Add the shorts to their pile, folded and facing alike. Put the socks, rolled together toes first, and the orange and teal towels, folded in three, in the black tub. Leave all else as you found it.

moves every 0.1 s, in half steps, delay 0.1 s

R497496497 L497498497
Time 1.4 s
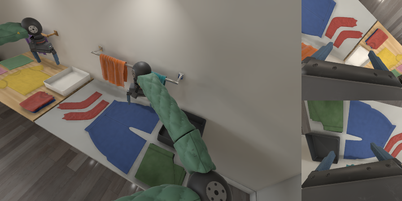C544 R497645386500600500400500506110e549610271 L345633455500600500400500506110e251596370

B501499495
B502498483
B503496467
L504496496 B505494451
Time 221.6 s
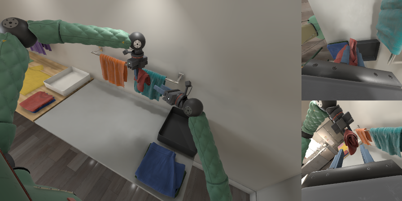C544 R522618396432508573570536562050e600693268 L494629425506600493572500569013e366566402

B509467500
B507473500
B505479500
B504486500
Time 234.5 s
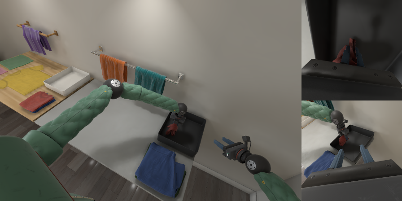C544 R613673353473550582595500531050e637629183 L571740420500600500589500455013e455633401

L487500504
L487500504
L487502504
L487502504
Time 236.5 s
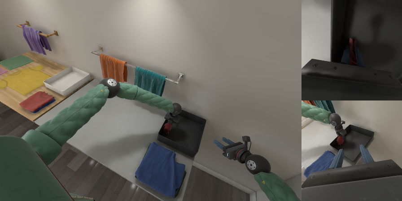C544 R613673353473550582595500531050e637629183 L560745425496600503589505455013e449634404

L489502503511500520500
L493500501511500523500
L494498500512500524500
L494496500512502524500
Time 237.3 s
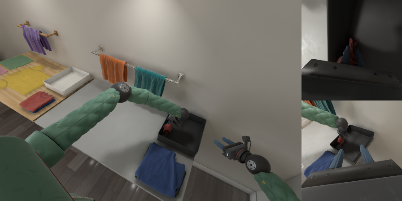C544 R613673353473550582595500531050e637629183 L558746426465592518582539458013e466633395

L499498499514500523500e557548459
L497498497512502524500
L496500499512500524500e556560454
L500496497512500524500e553564452
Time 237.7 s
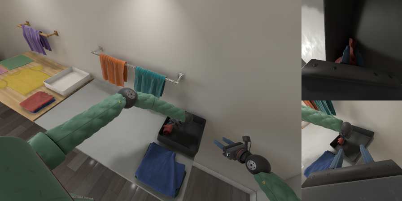C544 R613673353473550582595500531050e637629183 L558747426450583526574556462012e475637389

L500496497512500524500
L499496496512500521500
L500496497510500516500
L497498497507500513500
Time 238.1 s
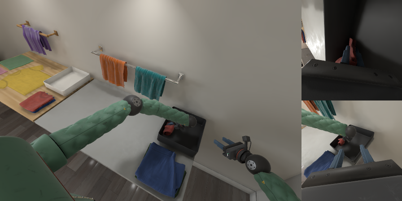C544 R613673353473550582595500531050e637629183 L559746426438572532564569468012e483644383

hold
hold
hold
hold
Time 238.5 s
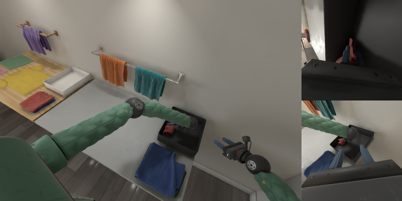C544 R613673353473550582595500531050e637629183 L559746426435569533561573469012e486646380

hold
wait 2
L496496499501500501510
L496492499501500501506
L496490499501502501519
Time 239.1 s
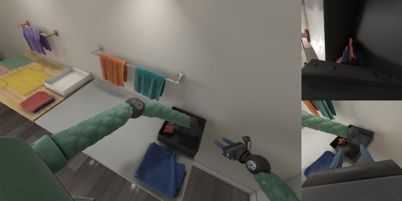C544 R613673353473550582595500531050e637629183 L559746426435569533561573469017e486646380

L497488500
L496490499
hold
hold
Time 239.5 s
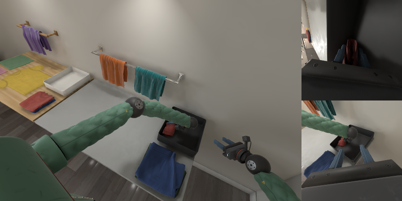C544 R613673353473550582595500531050e637629183 L559745426435568534561573469036e486645380

hold
hold
hold
L501496504
L507496513499498501500
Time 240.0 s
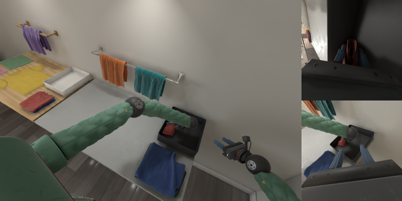C544 R613673353473550582595500531050e637629183 L559745426435568534561573469036e486645380

L512496521
L516494529e536562448
L522494537497500497500e542574437
L522494540497500494500
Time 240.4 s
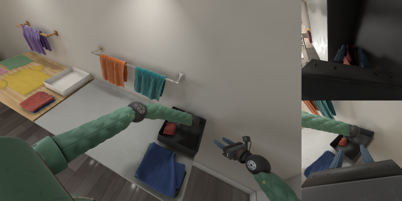C544 R613673353473550582595500531050e637629183 L563745431434568533560573469036e490649376

L519490531497500491500
L518484516496500487504
L517474500490500481500
L519460488488502476506
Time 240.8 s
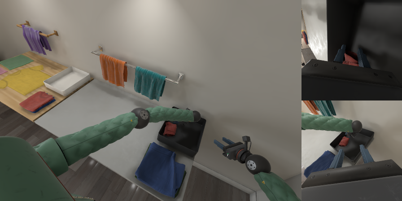C544 R613673353473550582595500531050e637629183 L569743437439573530566568467039e494655370

L519448482488500473500
L519440479486500471503
L513440479486500471500
L505442482488500473500
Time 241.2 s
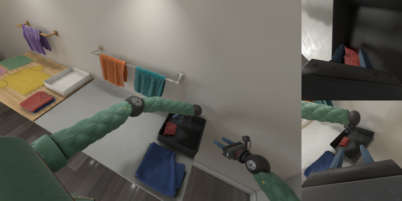C544 R612673354473550582595500531050e637629183 L573733434454586523576551461045e486643381

L498450483493500476500
L493452484498502477500
L490454481500502480500
L486454480500502480503
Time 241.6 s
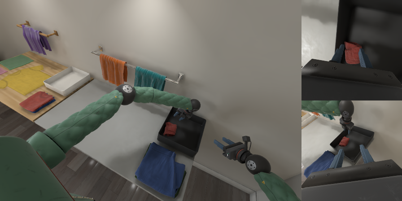C544 R613673353473550582595500531050e637629183 L573723430470593520583536458045e472633392

L485454478500502480500
L481454477500502480500
L479456473499502482500
L478458471499502482500
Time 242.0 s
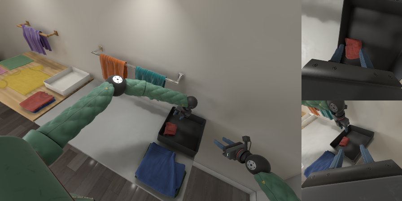C544 R613673353473550582595500531050e637629183 L570714426483596521587525457048e459625399

L477456470500502480500
L474456467502502482500
L471458467502502482500
L468460464500502480500
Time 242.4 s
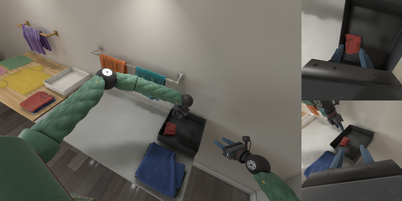C544 R613673353473550582595500531050e637629183 L566706419496597522589513456048e446619405

L468464470499500482500
L469468471499500484500
L475478477500502489500
L481482483502502493500
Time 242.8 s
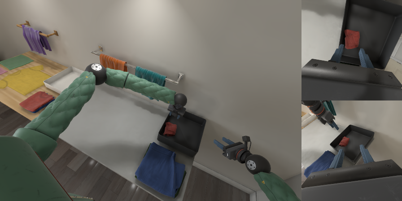C544 R612673353473550582595500531050e637629183 L560699413509597523590502456048e433615409

L490490490
L494494497499500499500
hold
hold
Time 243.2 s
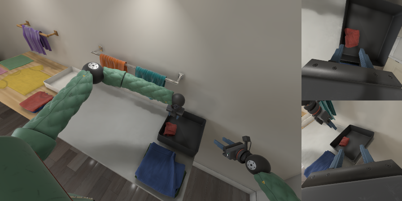C544 R613673353473550582595500531050e637629183 L559698412511597523589500455048e429614409

hold
B500503500
B498509500
B497518499
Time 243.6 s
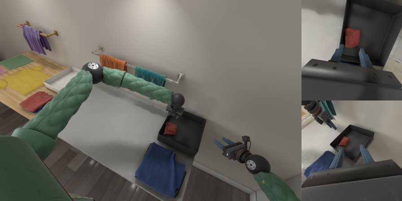C544 R612673354473550582595500531050e636629183 L558698412511597523589500455048e428614410

B496526500
B494533500
B492540500
B492546500
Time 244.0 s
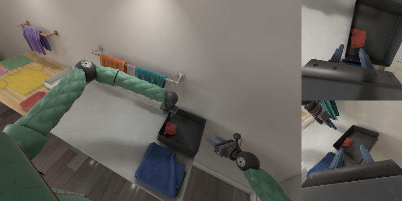C544 R600673357473550582595500531050e627629186 L546698416511597522589500455048e418614413

B491553500
B490558500
B489564500
B488568500
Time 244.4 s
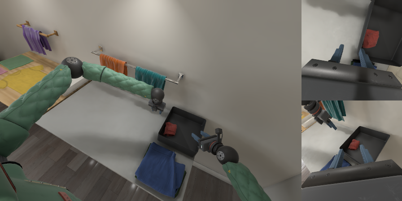C544 R579673363473550582595500531050e606629192 L525698422511597523589500455048e398614419

B487570500
B487572501
L500496497 B487574501
B487576500
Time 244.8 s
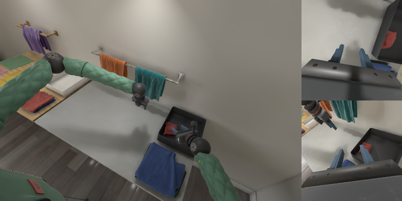C544 R550673372473550582595500531050e578629200 L496698430511597523589500455048e370614427

B487575500
B487574500
B487571500
B488569500
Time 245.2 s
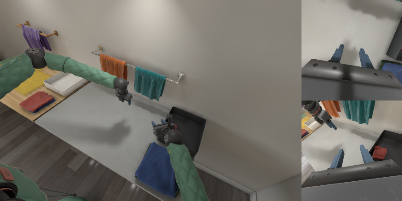C544 R521673381473550582595500531050e549629209 L467698440511597523589500455048e341614436

B489562500
B489560501
B490555500
B492548500
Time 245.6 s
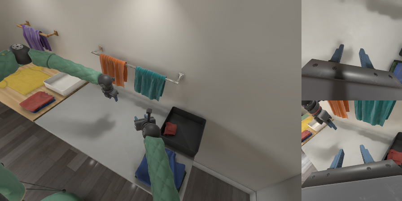C544 R496673388473550582595500531050e522629217 L442698447511597523589500455048e315614444

B493541500
B494535500
B495527500
B496519500
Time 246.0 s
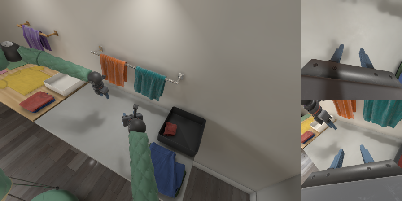C544 R479673393473550582595500531050e505629222 L425698452511597522589500455048e298614449

B498511500
hold
hold
hold
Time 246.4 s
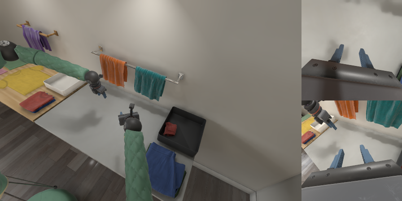C544 R476673394473550582595500531050e500629223 L422698453511597523589500455048e293614450

hold
hold
hold
hold
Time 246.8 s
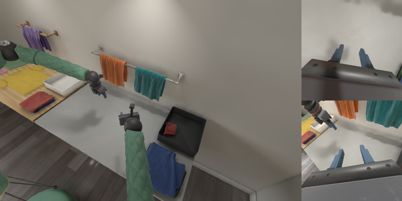C544 R476673394473550582595500531050e500629224 L422698453511597523589500455048e292614450

hold
hold
R497500508 L484496507501502499500
R497504523 L469494519504506496500
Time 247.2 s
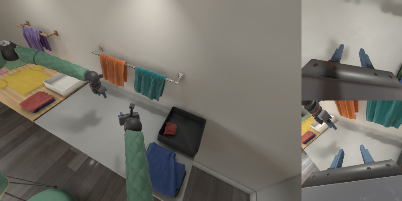C544 R476673394473550582595500531050e500629224 L422698453511597523589500455048e292614450

R494508539499498499500 L450492534507510493500
R495514552 L438492545509514492500
R493518565499498499500 L428490555510518490500
R494520569 L427490559513520490500e416502508
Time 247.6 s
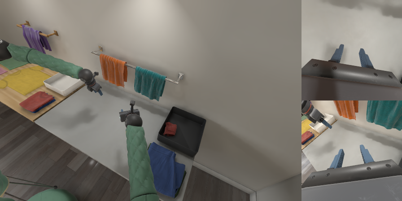C544 R476676403472551581595500532050e502631232 L411697461518595526585499448048e280614453

R493520573499498499500 L425492564513520490500e416504505
R494522575 L431492564513520490500e419508503
R493520576499498499500 L438494562513520490500e424518501
R491520575 L444494563513520488500e432518499
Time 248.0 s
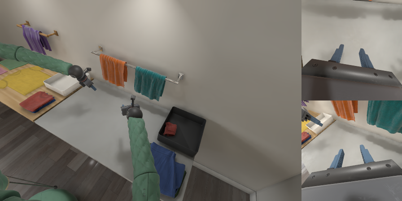C544 R475681419471552581594500534050e505634248 L397696474529590532577498436048e260614454

R490520576499498499500 L448496561513522488500
R489522575 L456498559513520488500
R487518576500498500500e497518600 L465496556513520488500
R487520576500498500500 L471498556513522488500
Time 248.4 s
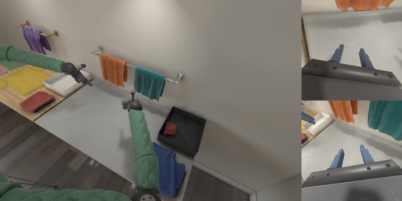C544 R473686435470553580594500535050e506637265 L388696487541584535566499425048e244616453

R486520578500498500500 L475498558512522483500
R484520579501498499500 L478500558512524480500
R483520580503496500500 L482500559510524479500e473526495
R481518582 L486504561509524478500
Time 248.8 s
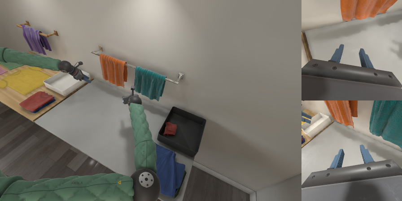C544 R471691452468552579593500537050e504640282 L383696499556576533552499415048e234621451

R481518582503498500500 L492506563509524478500
R479518579501498499500 L495508564510524479500
R477520577501496499500 L500506564510524479500
R477514577503496500500 L504506562510522479500
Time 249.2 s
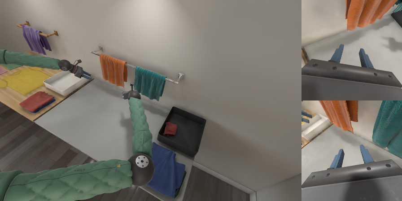C544 R467696469466552579592500540050e500646298 L382698513572564526536498407048e229626450

R479514570 L507506557509520480500
R480512563501498501500 L509508547509518483500
R485508548 L509506536506516486500
R489506532 L508502523504510490500
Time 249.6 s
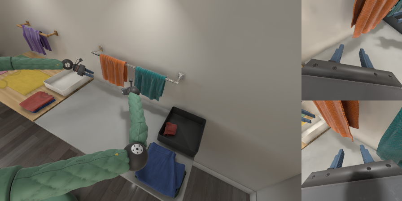C544 R463700484463550578591500542050e494652313 L384700525582553519523499403048e231643449

R494498517e481510538 L505498509503506494500
L503494500
hold
hold
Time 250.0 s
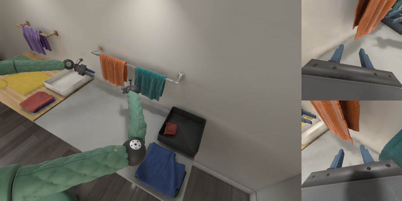C544 R462700488463550578591500542050e492653318 L385701527585550516519499402048e232652448

R500498497
hold
R500498497
R501496496
